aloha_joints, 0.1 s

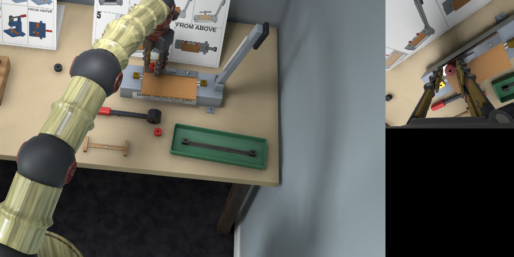R joints 39 59 17 43 0 60 -168, 656 -507 96, 0 0 -100, -79 -62 0, 33. Torso joints 286. Camera -391 -116 1665, 44 -24 -86, -30 -95 11
[0.683, 1.033, 0.293, 0.757, 0.005, 1.055, -2.924, 0.25, 0.286]

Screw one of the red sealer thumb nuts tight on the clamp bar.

[0.684, 1.038, 0.289, 0.752, 0.007, 1.063, -2.924, 0.13, 0.286]
